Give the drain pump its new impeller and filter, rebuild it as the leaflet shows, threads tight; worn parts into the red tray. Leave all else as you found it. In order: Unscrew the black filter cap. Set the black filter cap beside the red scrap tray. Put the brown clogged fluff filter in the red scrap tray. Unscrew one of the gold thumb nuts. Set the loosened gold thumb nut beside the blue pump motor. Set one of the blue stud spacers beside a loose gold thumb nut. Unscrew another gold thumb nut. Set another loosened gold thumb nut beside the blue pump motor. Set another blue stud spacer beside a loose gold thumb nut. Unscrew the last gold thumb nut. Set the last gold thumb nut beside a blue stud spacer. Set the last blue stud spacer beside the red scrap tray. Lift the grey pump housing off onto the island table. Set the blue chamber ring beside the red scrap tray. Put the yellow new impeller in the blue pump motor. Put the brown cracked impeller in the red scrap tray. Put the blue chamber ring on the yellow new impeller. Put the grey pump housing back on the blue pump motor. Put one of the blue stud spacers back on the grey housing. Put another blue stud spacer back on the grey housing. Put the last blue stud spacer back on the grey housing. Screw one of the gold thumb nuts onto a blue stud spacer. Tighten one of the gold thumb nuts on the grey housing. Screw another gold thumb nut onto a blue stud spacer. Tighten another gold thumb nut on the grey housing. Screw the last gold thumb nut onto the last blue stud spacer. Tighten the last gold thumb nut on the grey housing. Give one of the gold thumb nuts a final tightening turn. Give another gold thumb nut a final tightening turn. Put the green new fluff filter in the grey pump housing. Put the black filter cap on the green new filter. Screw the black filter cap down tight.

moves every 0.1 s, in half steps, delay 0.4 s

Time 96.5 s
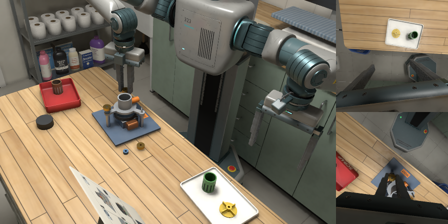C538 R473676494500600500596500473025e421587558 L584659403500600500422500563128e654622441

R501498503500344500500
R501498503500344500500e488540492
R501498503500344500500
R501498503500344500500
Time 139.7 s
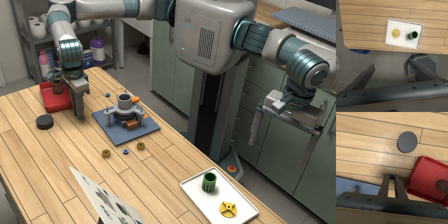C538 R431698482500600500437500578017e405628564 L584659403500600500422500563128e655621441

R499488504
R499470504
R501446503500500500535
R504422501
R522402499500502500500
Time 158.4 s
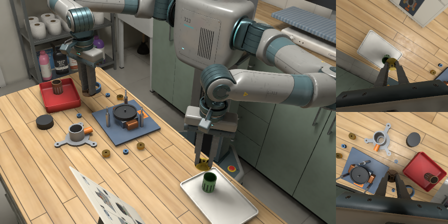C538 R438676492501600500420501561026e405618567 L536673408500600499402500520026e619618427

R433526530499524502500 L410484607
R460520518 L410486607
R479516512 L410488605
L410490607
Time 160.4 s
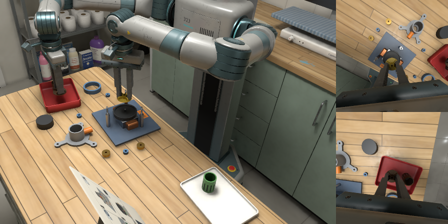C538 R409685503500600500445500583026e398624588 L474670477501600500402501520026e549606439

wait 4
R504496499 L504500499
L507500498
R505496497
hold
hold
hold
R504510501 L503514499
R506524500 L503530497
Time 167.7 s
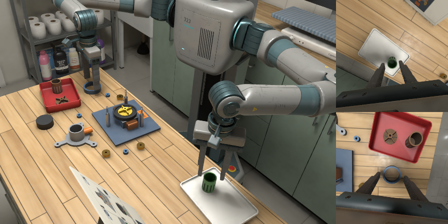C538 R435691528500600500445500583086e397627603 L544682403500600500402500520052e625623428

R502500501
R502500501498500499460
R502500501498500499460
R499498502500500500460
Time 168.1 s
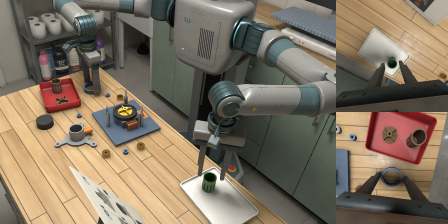C538 R434696528500600500445500583086e396629603 L544682403500600500402500520052e625623428

R499498502500500500490
R501494503500500500490
R505476497500500500490
R509450491
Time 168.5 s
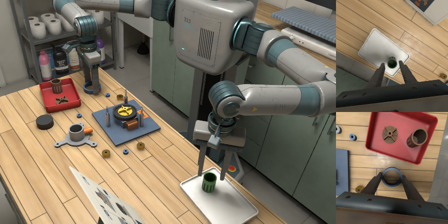C538 R434697528500600500445500583071e396629604 L544682403500600500402500520052e625623428

R525422468e505456453
R543406447e511442423
R561402425
R571410412
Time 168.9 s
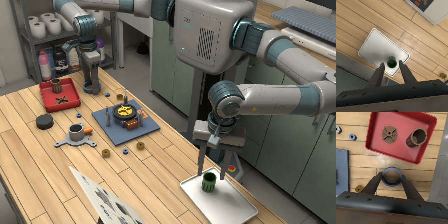C538 R434696528500600500445500583071e396629604 L544682403500600500402500520052e625623428

R579422402
R583434397
R586444394e550454367
R588452392
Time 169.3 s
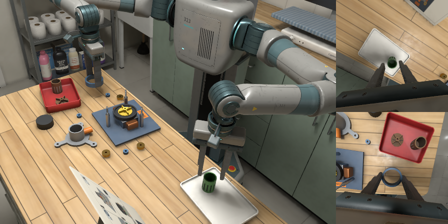C538 R440682520500600500445500583071e398621594 L544682403501600500402500520052e625623428

R589462390
R589472390
R582490399
R569504413
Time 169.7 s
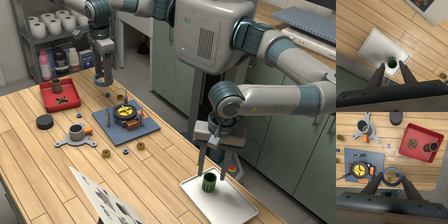C538 R453671504500600501445499583071e404613572 L544682403501600500402500520052e625623428

R549516440
R528520465e523508463
R513520485
R506516496
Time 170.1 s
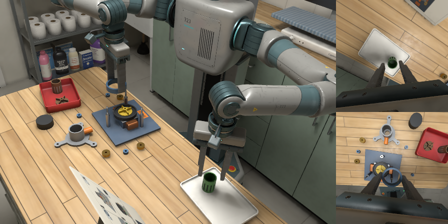C538 R467666485500600501445499583071e415608551 L544682403500600500402500520052e625623428

hold
hold
hold
hold
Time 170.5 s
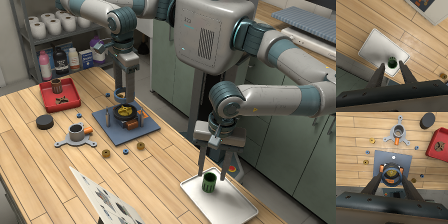C538 R474669477500600501445499583071e421608543 L544682403500600500402500520052e625623428

hold
hold
hold
hold
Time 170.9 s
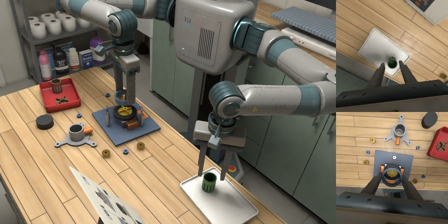C538 R474670477500600500445500583071e421609542 L544682403500600500402500520052e625623428

hold
R499498504
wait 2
R499514504
R499532504
R499546504
R499550504
R499550504
R499548504
R499538502
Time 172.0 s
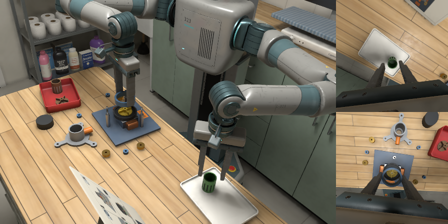C538 R474673477500600500445500583071e420610542 L544682403500600500402500520052e625623428

R501526503
R499512502
hold
hold
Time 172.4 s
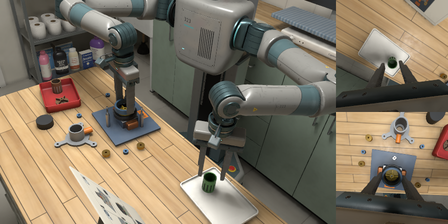C538 R474681477500600500445500583071e419615542 L544682403500600500402500520052e625623428

hold
R501500503500500500515
hold
hold
hold
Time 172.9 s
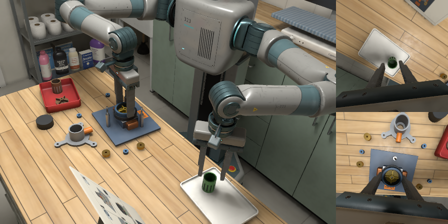C538 R474684477500600500445500583071e419618542 L544682403500600500402500520052e625623428

R499496504
R499480504
R496462501
R482450492
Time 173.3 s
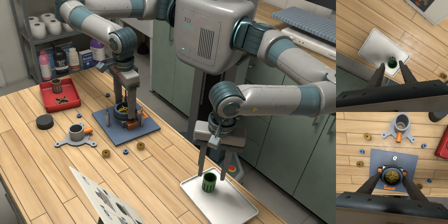C538 R474684477500600500445500583086e419618542 L544682403500600500402500520052e625623428

R459448478498500499478
R426464456
R396482438
R377502427e506510489
R369514425
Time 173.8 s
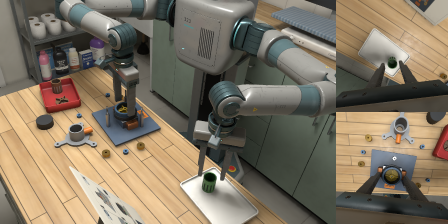C538 R473680477500600500445500583086e419615542 L544682403500600500402500520052e625623428

R375522427
R387526435
R411530449
R436528464
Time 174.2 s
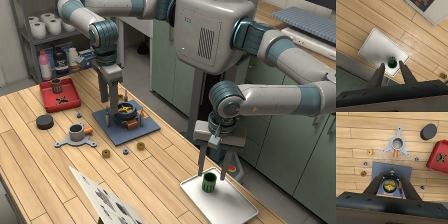C538 R459676468501600500445500583064e419615543 L544682403500600500402500520052e625623428

R463524479
R480518491
R492510497
hold
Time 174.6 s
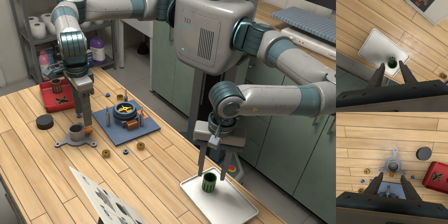C538 R440680456501600500445500583064e421618539 L544682403500600500402500520052e625623428

hold
hold
hold
hold
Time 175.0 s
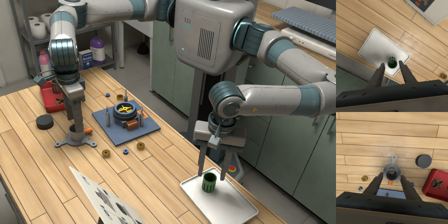C538 R435683453501600500445500583064e422621538 L544682403500600500402500520052e625623428

hold
R499514502
R499530502
R501546503502500501500
R501548503
R501538504
R499524504
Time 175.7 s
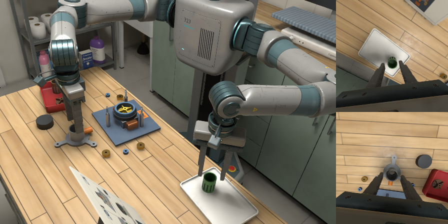C538 R435684453500600500445501583064e422621538 L544682403500600500402500520052e625623428

hold
hold
hold
R501498503498500499460
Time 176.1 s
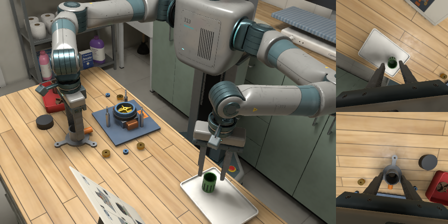C538 R435692453500600501445499583064e422625537 L544682403500600500402500520052e625623428

R501498503498500499460
R501498503500500500460
R501498503500500500490
R501496503500500500490
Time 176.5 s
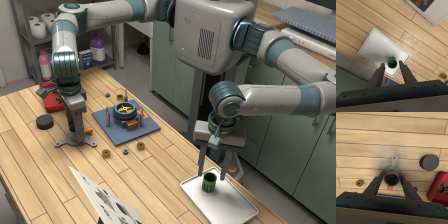C538 R435693453500600501445500583064e422626537 L544682403500600500402500520052e625623428

R499480502500500500490
R501458504
R506424508
R515398513
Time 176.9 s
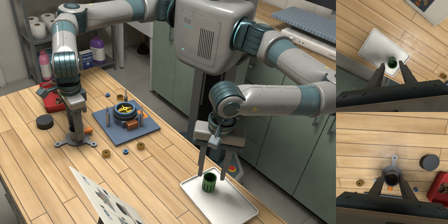C538 R435693453500600500445500583048e422626537 L544682403500600500402500520052e625623428

R530382523
R550382533
R569394546
R585408556500500500500
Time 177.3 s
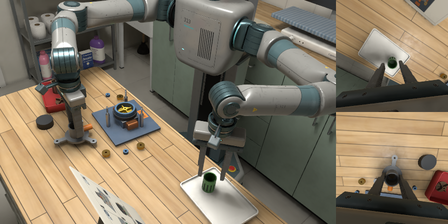C538 R436688453500600501445500583048e422623537 L544682403500600500402500520052e625623428

R597428564e500450519
R608448569
R613472573
R613492573
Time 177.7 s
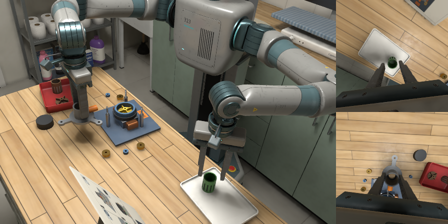C538 R442670457500600500445500583048e422613539 L544682403500600500402500520052e625623428

R597514564
R576528551
R548534533
R527530520
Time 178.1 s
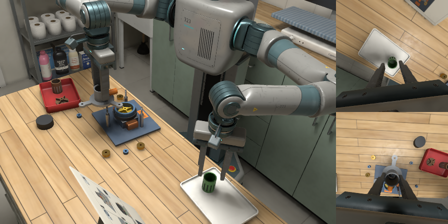C538 R459660467499600499445500583048e422605543 L544682403500600501402500520052e625623428

R511522510
R504516508
hold
hold
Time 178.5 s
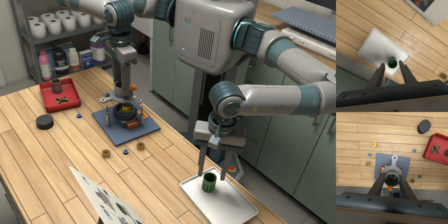C538 R472663476499600500445500583048e422605543 L544682403500600500402500520052e625623428

hold
R501498503
hold
hold
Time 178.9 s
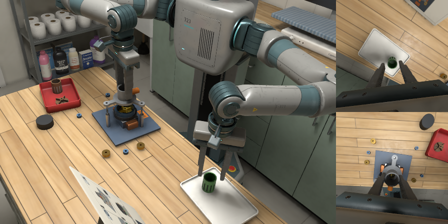C538 R474667477500600500445500583048e421607543 L544682403500600500402500520052e625623428

hold
R499514502
R499530502
R499546502
R501546503
R501538503
R501524504
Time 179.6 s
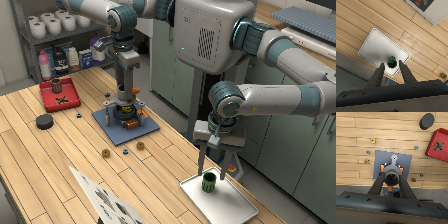C538 R474667477500600500445500583048e421608543 L544682403500600500402500520052e625623428

R501512504
R499504502
hold
hold
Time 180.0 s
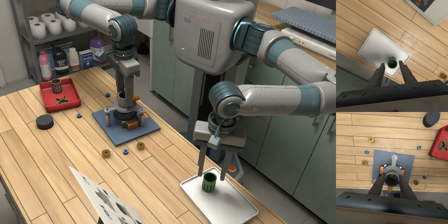C538 R474675477500600500445500583048e420612542 L544682403500600500402500520052e625623428

R499502502498500499516
hold
hold
hold
R501494504
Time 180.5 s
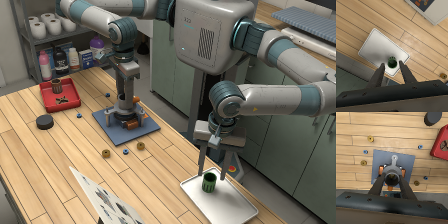C538 R474676477500600500445500583048e420613542 L544682403500600500402500520052e625623428

R501482504e504484499
R499464504
R499442502
R501428498
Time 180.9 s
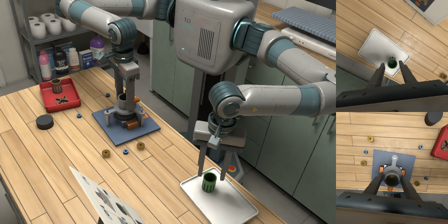C538 R474677477500600500445500583064e420614542 L544682403500600500402500520052e625623428

R503424472
R508434439500500500465
R511470398
R514512374
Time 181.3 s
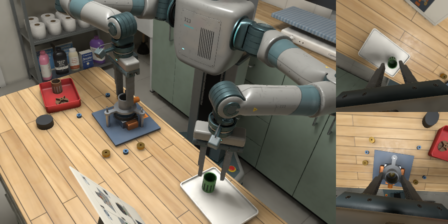C538 R474671477500600500445500583064e420610543 L544682403500600500402500520052e625623428

R515558366
R513586372
R511606390
R507616410 L499496504
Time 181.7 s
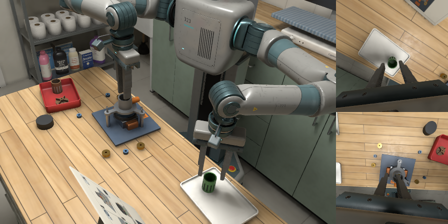C538 R475662466501600500445500583029e426605538 L544682403500600500402500520052e625623428

R506608439
R502588463
R502560482
R500536494
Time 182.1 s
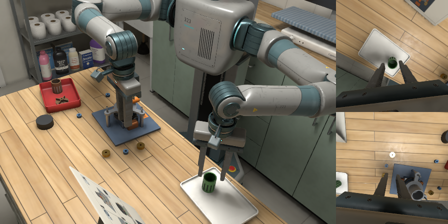C538 R478675445501600501445499583029e439613523 L544682403500600500402500520052e625623428

R500522500
R499516502
R499514502
R499512502
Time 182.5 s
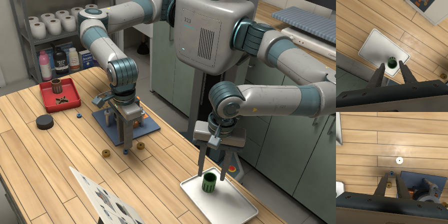C538 R478689438500600500445500583029e444622517 L544682403500600500402500520052e624623428

hold
hold
hold
hold
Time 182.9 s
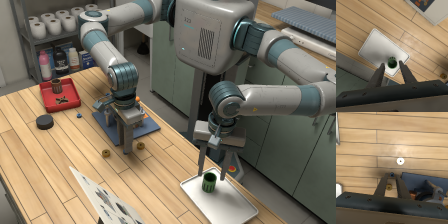C538 R478692438500600500445500583029e444624517 L544682403500600500402500520052e624623428

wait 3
R499512504
R499526504
R499530504
R499522504
hold
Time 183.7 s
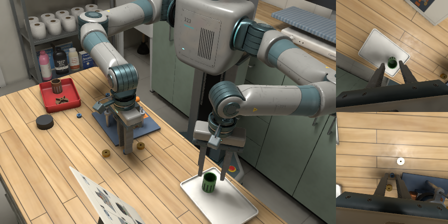C538 R478693438500600500445500583029e444625517 L544682403500600500402500520052e624623428

R501502504
hold
R501498503500500500471
hold
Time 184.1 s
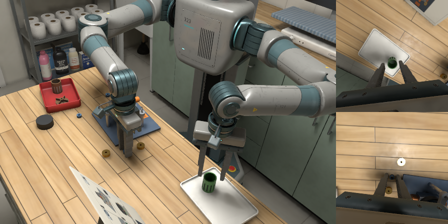C538 R478698438500600500445500583029e444627517 L544682403500600500402500520052e624623428

hold
hold
R499494504
R500476506
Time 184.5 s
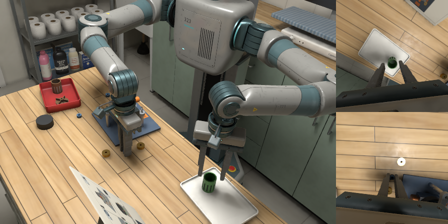C538 R478698438500600500445500583017e444628517 L544682403500600500402500520052e624623428

R503450511
R510418528
R517396550
R526390574e472428533
R530394592502500501500
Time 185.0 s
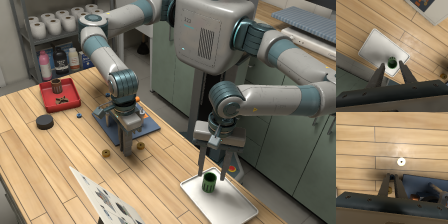C538 R478697438500600500445500583017e444627517 L544682403500600500402500520052e624623428

R537406605
R539420612
R537440603
R530460588
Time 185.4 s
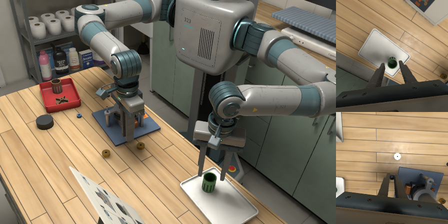C538 R480683444500600499445501583017e441618520 L544682403500600501402500520052e624623428

R521482564
R513496542
R509502524
hold
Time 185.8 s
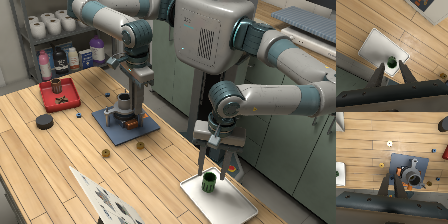C538 R486669461499600499445500583017e434608528 L544682403500600501402500520052e624623428

hold
hold
hold
hold
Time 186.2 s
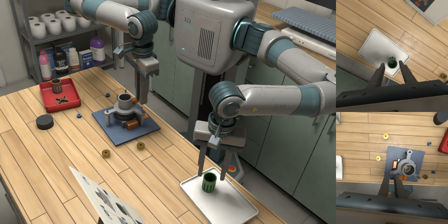C538 R489667469500600500445500583017e432606531 L544682403500600500402500520052e624623428

hold
R499512502
R497524503
R497536503
R499540504
R501540503
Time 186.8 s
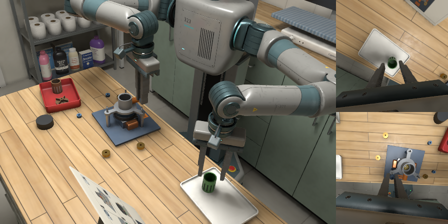C538 R489667469500600500445500583017e432606531 L544682403500600500402500520052e624623428

R501538503498500499500
R501532503
R499524504
hold
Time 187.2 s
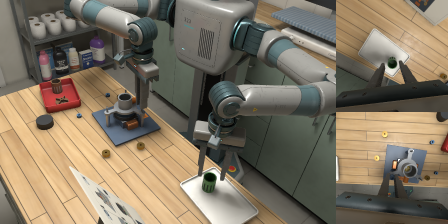C538 R489673469500600500445500583017e431609531 L544682403500600500402500520052e624623428

hold
hold
R501500503500500500513
hold
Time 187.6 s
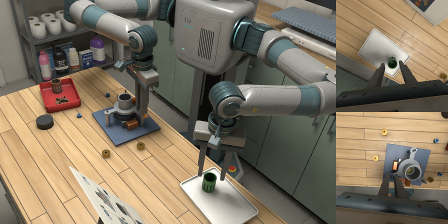C538 R489679469500600500445500583017e430613530 L544682403500600500402500520052e624623428

hold
hold
R499494504
R499476504
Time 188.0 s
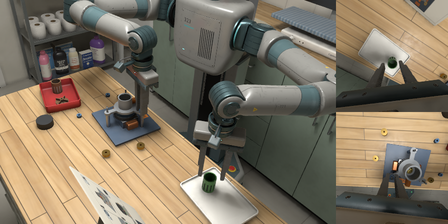C538 R489679469500600500445500583029e430613531 L544682403500600500402500520052e624623428

R496452507
R485420520
R469402542e480444542
R443414576e450452574
R421442604e427472600
